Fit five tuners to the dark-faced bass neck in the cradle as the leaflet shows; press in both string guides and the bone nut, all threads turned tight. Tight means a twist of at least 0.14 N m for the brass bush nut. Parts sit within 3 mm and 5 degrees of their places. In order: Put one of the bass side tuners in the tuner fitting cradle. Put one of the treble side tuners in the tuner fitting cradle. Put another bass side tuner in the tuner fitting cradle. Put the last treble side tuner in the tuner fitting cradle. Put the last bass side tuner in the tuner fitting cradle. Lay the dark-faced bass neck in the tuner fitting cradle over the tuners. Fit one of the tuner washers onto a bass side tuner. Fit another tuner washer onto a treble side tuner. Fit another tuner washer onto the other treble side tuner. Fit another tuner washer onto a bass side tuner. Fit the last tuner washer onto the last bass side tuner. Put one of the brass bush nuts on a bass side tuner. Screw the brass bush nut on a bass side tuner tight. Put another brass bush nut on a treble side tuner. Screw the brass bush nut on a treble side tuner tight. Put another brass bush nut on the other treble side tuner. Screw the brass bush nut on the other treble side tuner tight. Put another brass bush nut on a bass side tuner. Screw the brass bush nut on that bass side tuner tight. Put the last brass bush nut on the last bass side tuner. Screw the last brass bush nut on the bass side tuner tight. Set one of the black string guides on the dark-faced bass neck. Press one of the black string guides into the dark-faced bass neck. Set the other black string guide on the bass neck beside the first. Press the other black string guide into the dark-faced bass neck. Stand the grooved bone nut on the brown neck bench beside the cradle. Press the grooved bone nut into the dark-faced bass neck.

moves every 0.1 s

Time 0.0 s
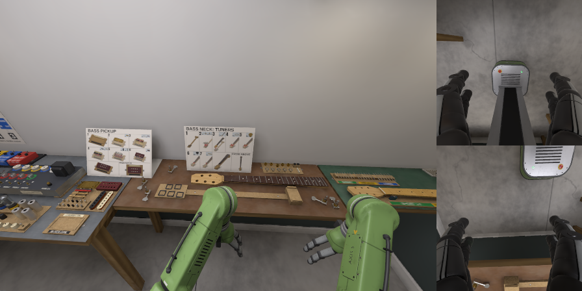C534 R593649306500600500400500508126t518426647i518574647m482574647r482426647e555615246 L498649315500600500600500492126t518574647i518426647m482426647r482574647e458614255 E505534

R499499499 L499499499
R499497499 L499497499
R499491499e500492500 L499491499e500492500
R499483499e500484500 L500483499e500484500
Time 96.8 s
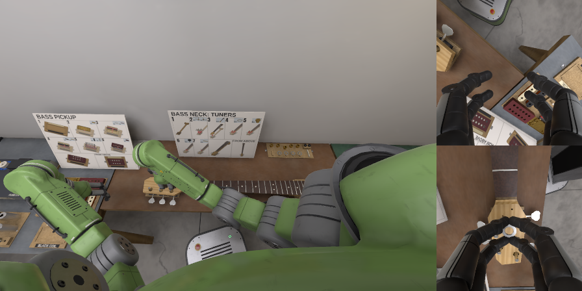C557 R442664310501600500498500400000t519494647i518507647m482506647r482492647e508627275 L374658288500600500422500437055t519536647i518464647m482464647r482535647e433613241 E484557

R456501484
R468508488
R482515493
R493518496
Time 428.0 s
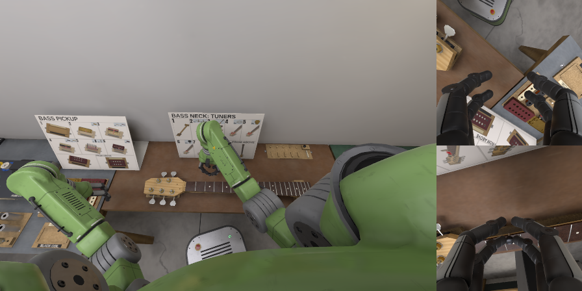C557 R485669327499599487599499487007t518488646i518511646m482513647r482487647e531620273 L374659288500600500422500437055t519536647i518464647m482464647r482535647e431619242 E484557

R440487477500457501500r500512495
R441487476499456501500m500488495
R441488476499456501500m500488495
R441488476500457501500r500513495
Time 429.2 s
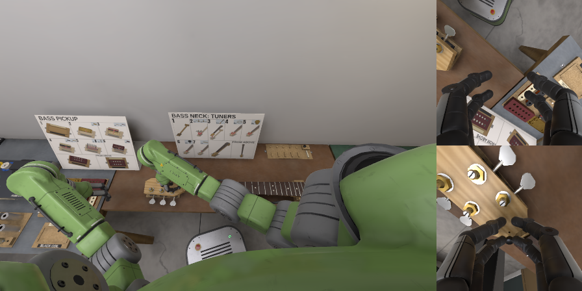C557 R447676312511599491566500575007t518488646i518511646m482512647r482487647e506614278 L374659288500600500422500437055t519536647i518464647m482464647r482535647e431619242 E484557

Rr500515494
hold
hold
R502498500m500486494
hold
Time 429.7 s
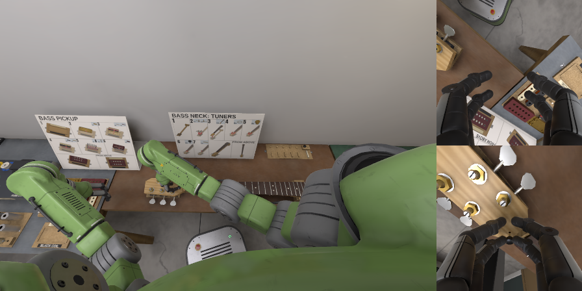C557 R447676312510599491566500575007t518488646i518511646m482512647r482488647e507614278 L374659288500600500422500437055t519536647i518464647m482464647r482535647e432619242 E484557

R502498500r500515494
hold
hold
R501501499m500485494
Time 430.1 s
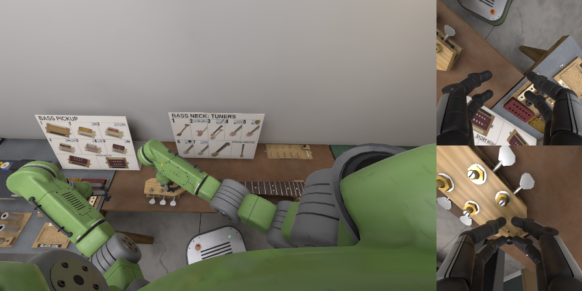C557 R447675313510599491566500575007t518488646i518511646m482512647r482488647e507614278 L374659288500600500422500437055t519536647i518464647m482464647r482535647e432619242 E484557

R500503498
R500503498r500516494
R501502499
R502502499
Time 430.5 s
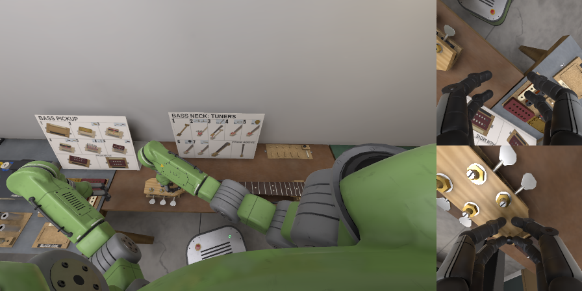C557 R447677312511599491566500575007t518488646i518511646m482513647r482488647e507614278 L374659288500600500422500437055t519536647i518464647m482464647r482535647e432619242 E484557

hold
R502501499m500484493r500516493
hold
R501501499
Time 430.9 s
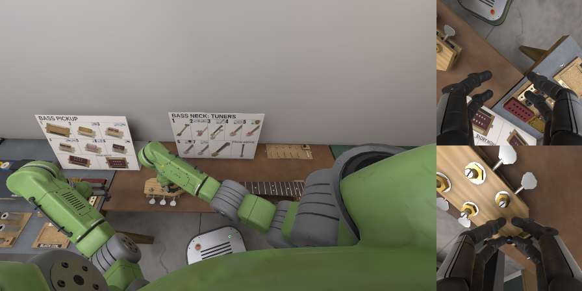C557 R447678312510599491566500575007t518488646i518511646m482513647r482488647e507615278 L374659288500600500422500437055t519536647i518464647m482464647r482535647e432619242 E484557

R501501499
R501501499m500483493
R501501500
hold
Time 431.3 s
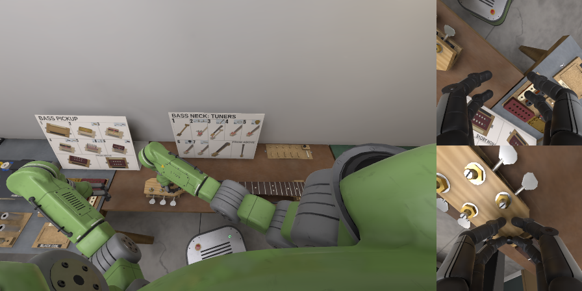C557 R447678312510599491566500575007t518488646i518511646m482512647r482488647e507615278 L374659288500600500422500437055t519536647i518464647m482464647r482535647e432619242 E484557

Rr500516492
R502499499
hold
hold
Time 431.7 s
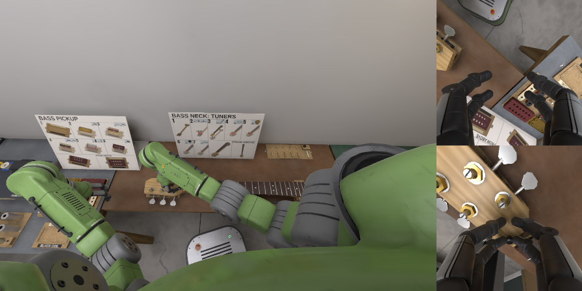C557 R447678312510599491566500575007t518488646i518511646m482513647r482488647e507615278 L374659288500600500422500437055t519536647i518464647m482464647r482535647e432619242 E484557

Rm500482492
Rt500495500i500506500m500488493r500511493
Rt500492500i500508500m500491494r500507494
Rm500493494r500506494
Rm500494496r500505496
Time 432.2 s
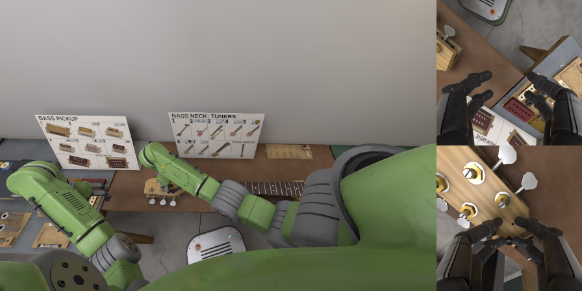C557 R447678312510599491566500575020t518481646i518517646m482512645r482487644e507615278 L374659288500600500422500437055t519536647i518464647m482464647r482535647e432619242 E484557

Rm500496497r500505497
Rm500497498r500504498
Rm500498499r500503499
Rm500499500r500501500
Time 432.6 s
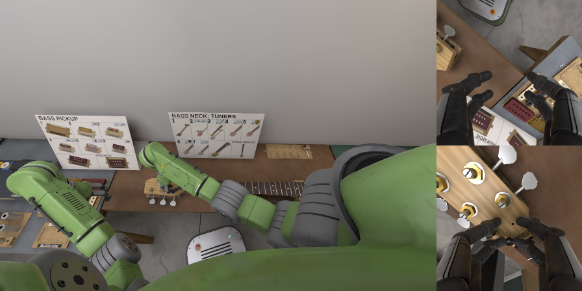C557 R447678312510599491566500575022t518480646i518519646m482513644r482487644e507615278 L374659288500600500422500437055t519536647i518464647m482464647r482535647e432619242 E484557

Rm500499500
Rm500500501r500500501
Rm500501501r500499501
Rt500499500i500502500m500504501r500496501
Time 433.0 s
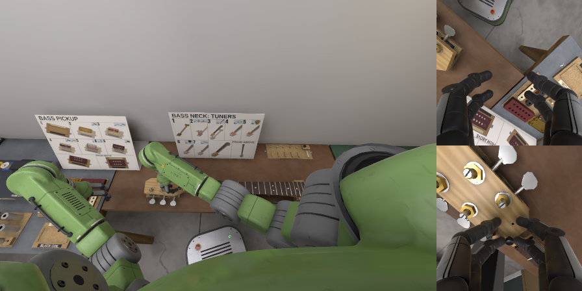C557 R447678312510599491566500575022t518480646i518519646m482514645r482486645e507615278 L374659288500600500422500437055t519536647i518464647m482464647r482535647e432619242 E484557

Rm500505501r500495501
Rm500505501
Rr500496501
Rm500502501r500498501
hold
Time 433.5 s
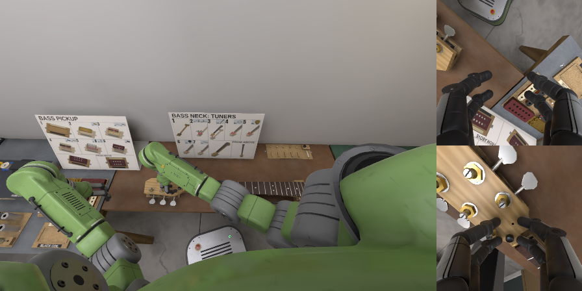C557 R447678312510599491566500575025t518479646i518521646m482520646r482480646e507615278 L374659288500600500422500437055t519536647i518464647m482464647r482535647e432619242 E484557

hold
R502497499501500502500e504507498
R503494498503500504500t500502500i500498500m500497500r500502500
R503493498504500504500t500504500i500496500m500495500r500505500
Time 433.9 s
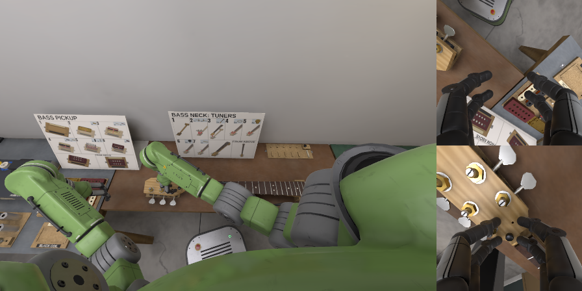C557 R447676312508599493566500575025t518480646i518521646m482520647r482480646e509616276 L374658288501600500422500437055t519536647i518464647m482464647r482535647e432618242 E484557

R502492498504500504500m500495500
Rt500504500i500496500r500504500
R501498499t500504499i500493498m500492498r500507498
Rt500501500i500499500m500499500r500501500
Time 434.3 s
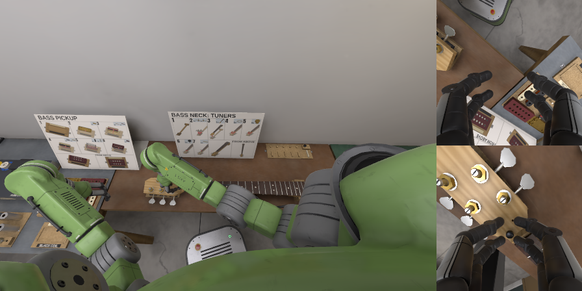C557 R447674312504600497566500575012t518486646i518514646m482513646r482487646e511617275 L374658288500600500422500437055t519536647i518464647m482464647r482535647e431618242 E484557

Rt500503499i500495498m500494498r500505498
Rt500509496i500487495m500486494r500514494
Rt500503501i500498501m500497501r500503501
Ri500500502m500500502
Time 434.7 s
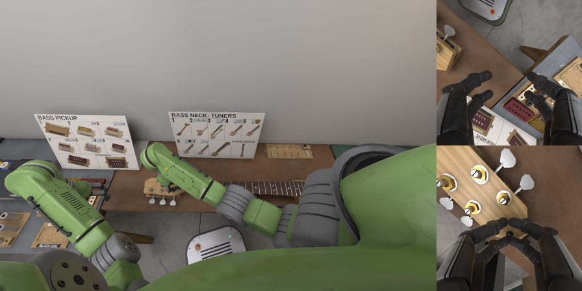C557 R447674312504600496566500575001t518490645i518508644m482507645r482492645e511617275 L374658288500600500422500437055t519536647i518464647m482464647r482535647e431618242 E484557

Rt500499503i500502504m500501503r500499503
Rt500503501i500498502m500497501r500503501
Rt500505500i500496500m500496500r500505500
Rt500506500i500495500r500505500
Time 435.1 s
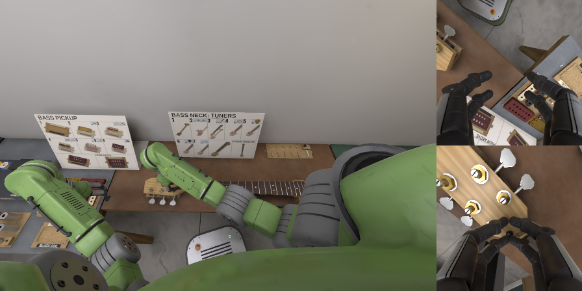C557 R447674312504600496566500575000t518493647i518508647m482507647r482493647e511617275 L374658288500600500422500437055t519536647i518464647m482464647r482535647e431618242 E484557

Rt500508496i500488494m500488494r500512494
R502501499t500516492i500476487m500475487r500524487
R502503499t500510495i500483492m500483492r500516492
R501505499t500503499i500495498m500494498r500505498
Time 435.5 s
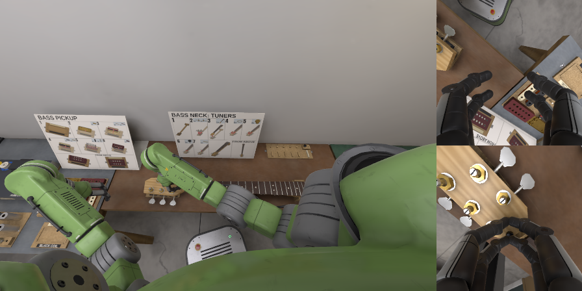C557 R447675312504600496566500575000t518495646i518506646m482505647r482495646e511617275 L374658288500600500422500437055t519536647i518464647m482464647r482535647e431618242 E484557

R501505500t500502499
R502506500m500495498r500505498
R502507500i500495498r500505498
R502509499t500503498m500496498
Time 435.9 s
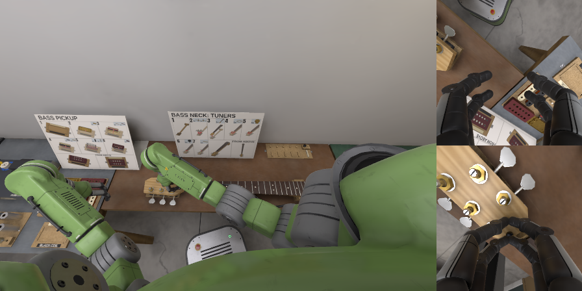C557 R447676312504600496566500575000t518494647i518506647m482505646r482493646e510617276 L374658289500600500422500437055t519536647i518464647m482464647r482535647e431619243 E484557

R502509499r500505498
R502509500
R502508500t500503499
R502505500i500496498m500496499r500504499
R502500500
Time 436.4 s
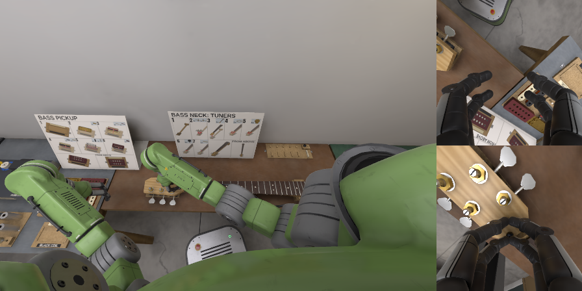C557 R447676312504600496566500575000t518493646i518506647m482506645r482493646e510617276 L374658289500600500422500437055t519536647i518464647m482464647r482535647e431619243 E484557

R502491500t500503498
R501482500
R501477499t500502498r500504498
R502479498t500502499
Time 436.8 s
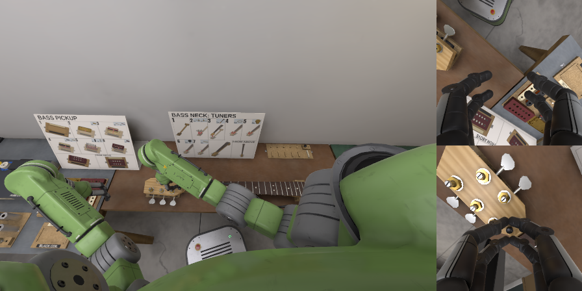C557 R447669312504600496566500575000t518493646i518506646m482506646r482494646e511615275 L374658288500600500422500437055t519536647i518464647m482464647r482535647e432618242 E484557

R502487498
R501495499
hold
hold
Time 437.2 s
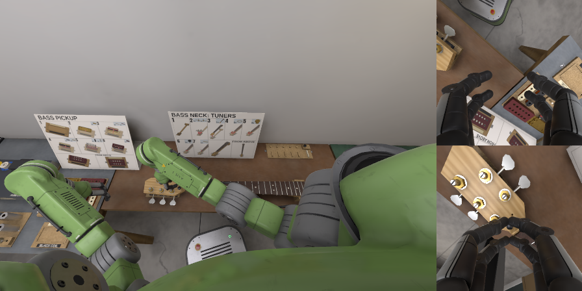C557 R447667312504600496566500575000t518493646i518506646m482506646r482493646e511614275 L374658288500600500422500437055t519536647i518464647m482464647r482535647e431618242 E484557

R513499504500509500500m500496499r500503499
R527497509500520500500t500499499i500501499m500501499r500499499
R541497514500530500500t500492500i500509500m500509500r500491500
R549496517500537500500t500488501i500514501m500515501r500486501
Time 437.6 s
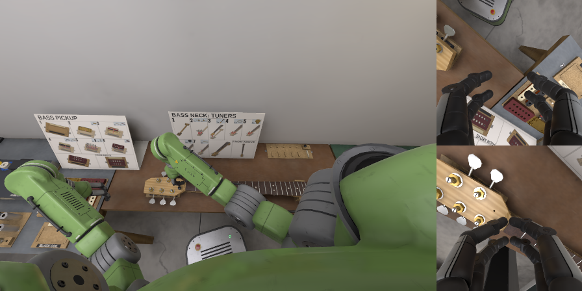C557 R457666316503600496583500556001t518491646i518508646m482508646r482491646e518616274 L374658288501600500422501437055t519536647i518464647m482464647r482535647e432618242 E484557

R556496519500542500500t500489501m500513501
R558496521500544499500r500493501
R559497521499545499500t500499500m500502500r500498500
R559496521499546499500i500501500
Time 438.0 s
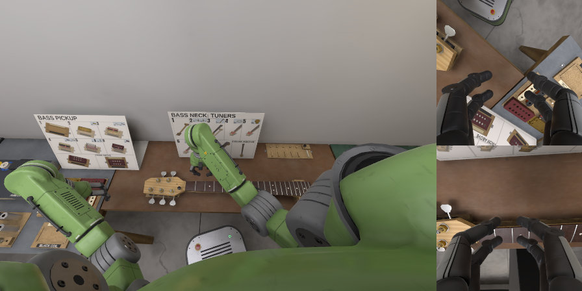C557 R483664325498600494599501488023t518480647i518520647m482520647r482480647e530619271 L374658288500600500422500437055t519536647i518464647m482464647r482535647e431618242 E484557

R559496521500546499500i500499500m500499500r500501500
R560497521500546499500
R561497521500545499500m500499500
R560497521499545499500
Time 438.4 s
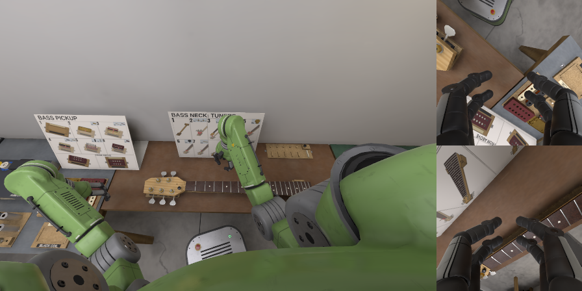C557 R505662334495600496576501435022t518481647i518519647m482520647r482481647e537621268 L374658288500600500422500437055t519536647i518464647m482464647r482535647e431618242 E484557

R561499519499543499500t500501500m500499500r500501500
R562502517500540498500
R562506513500535498500
R563509509500531499500
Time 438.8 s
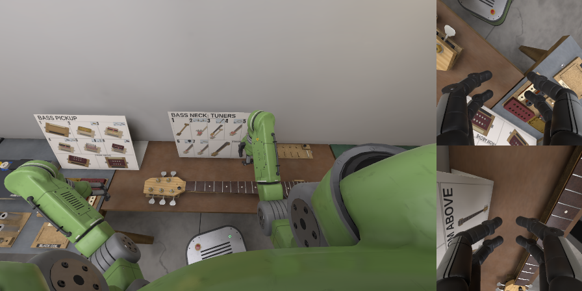C557 R534664341493600499521500402021t518482647i518519647m482519647r482482647e540623268 L374658288500600500422500437055t519536647i518464647m482464647r482535647e431618242 E484557

R562514504500523499500
R562518501500516499500
R561518503500515499500
R562515507500517499500
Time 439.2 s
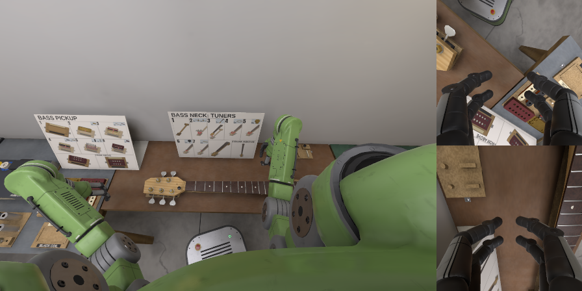C557 R559671343492600500494500400021t518482647i518519647m482519647r482482647e544626270 L374658288500600500422500437055t519536647i518464647m482464647r482535647e431618242 E484557

R562511512500521499500
R562507517501524499500
R561502521501527499500
R560499523500529498500
